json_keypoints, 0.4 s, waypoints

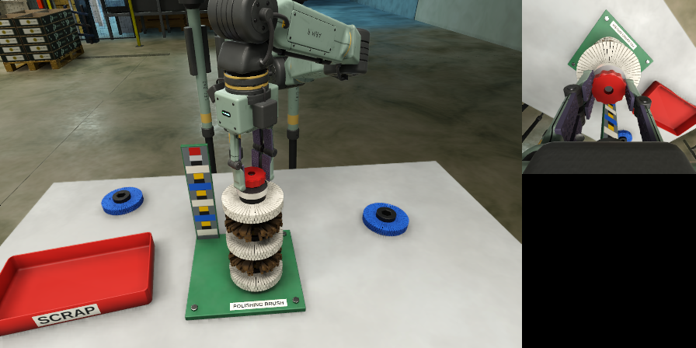R 657 -426 266, 0 0 -100, 17 -99 0, 41. Base. Camera 1049 -675 563, -69 47 -54, 58 82 -3
{"arm": {"points": [656.0, -426.1, 386.1, 651.3, -396.1, 266.0, 661.7, -456.5, 266.1]}, "base": [0.0, 0.0, 0.000]}

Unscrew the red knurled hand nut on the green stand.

{"arm": {"points": [656.8, -425.9, 386.1, 633.5, -413.7, 266.1, 679.6, -438.8, 266.1]}, "base": [-0.1, 0.1, 0.000]}
